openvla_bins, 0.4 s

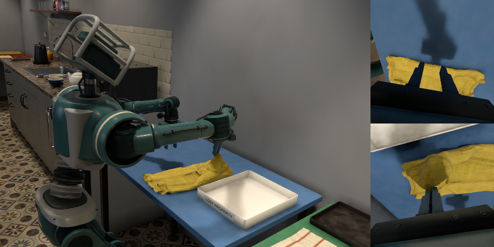R 140 131 1492, -19 86 48, -79 16 -59, 3. L -71 107 1572, -3 96 27, 88 -10 47, 37. Base. Camera 1507, 5 -95 -31

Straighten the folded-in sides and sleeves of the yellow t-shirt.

106 134 161 115 132 116 0 86 131 114 128 137 138 94 128 128 128
